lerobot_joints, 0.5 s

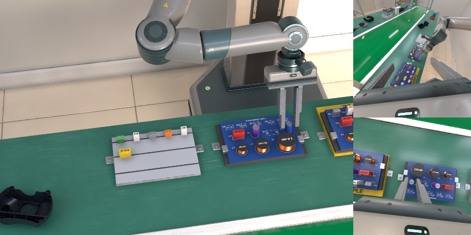R joints 67 33 -85 123 -132 93 87, 557 -107 54, 36 0 -93, 0 -100 0, 28. L joints 43 46 -14 119 -80 85 -1, 547 191 312, 19 -79 -58, -86 -42 29, 128. Torso joints 666. Base. Camera 1511 -536 1306, -63 8 -77, 15 99 -2
{"right_j1.pos": 67.4, "right_j2.pos": 32.6, "right_j3.pos": -85.5, "right_j4.pos": 122.5, "right_j5.pos": -131.7, "right_j6.pos": 92.8, "right_j7.pos": 87.5, "right_grip.pos": 21, "left_j1.pos": 42.7, "left_j2.pos": 46.3, "left_j3.pos": -13.9, "left_j4.pos": 119.0, "left_j5.pos": -80.0, "left_j6.pos": 85.3, "left_j7.pos": -1.2, "left_grip.pos": 100, "t1.pos": 665.8, "forward.pos": 0.0, "left.pos": 0.0, "turn_left.pos": 0.0}

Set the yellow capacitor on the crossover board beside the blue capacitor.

{"right_j1.pos": 69.5, "right_j2.pos": 45.7, "right_j3.pos": -83.3, "right_j4.pos": 127.0, "right_j5.pos": -127.3, "right_j6.pos": 88.5, "right_j7.pos": 80.2, "right_grip.pos": 24, "left_j1.pos": 42.6, "left_j2.pos": 46.3, "left_j3.pos": -13.9, "left_j4.pos": 119.0, "left_j5.pos": -80.1, "left_j6.pos": 85.2, "left_j7.pos": -1.3, "left_grip.pos": 100, "t1.pos": 666.1, "forward.pos": 0.0, "left.pos": 0.2, "turn_left.pos": 0.0}
